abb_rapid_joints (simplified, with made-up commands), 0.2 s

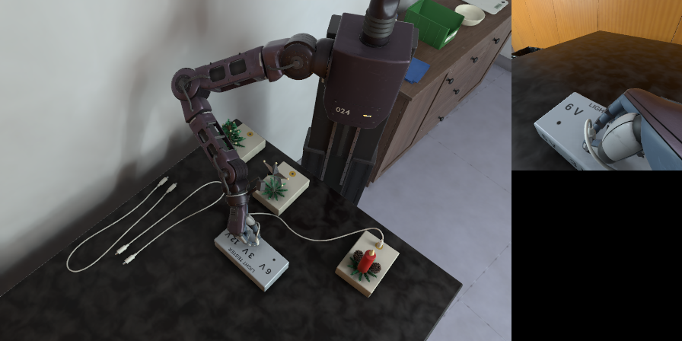R joints 21 70 -61 119 18 -29 101, 408 -182 1069, 7 60 -79, 97 -22 -8, 1, tips 13 31 104, 13 51 105, 5 38 54, -8 36 48, -18 35 44. Torso joints 926. Base. Camera 856 -52 2071, -55 -16 -82, -28 96 0
MoveAbsJ [21.1,69.7,-60.7,119.1,18.3,-28.8,101.4], v10, fine, tool0;
g_MoveTo 0.8;
Set_thumb [13.5,31.1,103.8];
Set_index [13.0,51.4,104.9];
Set_middle [5.3,37.6,53.8];
Set_ring [-8.5,35.6,48.0];
Set_little [-18.2,34.9,43.8];
Set_torso [926.4];
Set_base [0.0,0.0,0.0];

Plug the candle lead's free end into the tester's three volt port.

MoveAbsJ [21.0,69.4,-60.7,118.9,18.1,-28.9,101.4], v10, fine, tool0;
g_MoveTo 0.0;
Set_thumb [14.0,45.7,98.3];
Set_index [15.5,36.5,99.4];
Set_middle [5.3,37.9,53.0];
Set_ring [-8.5,35.7,47.6];
Set_little [-18.2,34.9,42.9];
Set_base [0.1,0.1,0.0];
